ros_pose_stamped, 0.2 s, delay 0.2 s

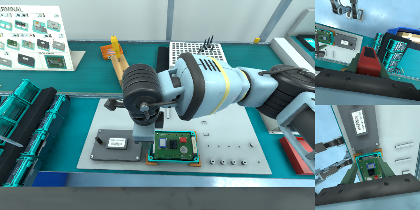R 370 31 118, -1 0 -100, 100 -2 -1, 60. L 310 322 360, -1 -1 -100, 0 100 -1, 42. Base. Head 0 54. Camera 199 1 517, 58 0 -81, 0 -100 0
right_pose: {position: {x: 0.3702, y: 0.0308, z: 0.1184}, orientation: {x: -0.715, y: -0.699, z: 0.002, w: 0.003}}
right_gripper: {position: 0.0600}
left_pose: {position: {x: 0.3097, y: 0.3221, z: 0.3598}, orientation: {x: 0.001, y: -1.000, z: 0.003, w: 0.003}}
left_gripper: {position: 0.0419}
base: {forward: 0.0000, left: 0.0000, turn_left: 0.000}
head: {pan: 0.001, tilt: 0.948}

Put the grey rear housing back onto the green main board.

right_pose: {position: {x: 0.3739, y: 0.1222, z: 0.1174}, orientation: {x: -0.718, y: -0.696, z: 0.000, w: 0.006}}
left_pose: {position: {x: 0.3094, y: 0.3217, z: 0.3609}, orientation: {x: 0.001, y: -1.000, z: 0.004, w: 0.003}}
left_gripper: {position: 0.0325}
base: {forward: -0.0001, left: 0.0000, turn_left: 0.000}
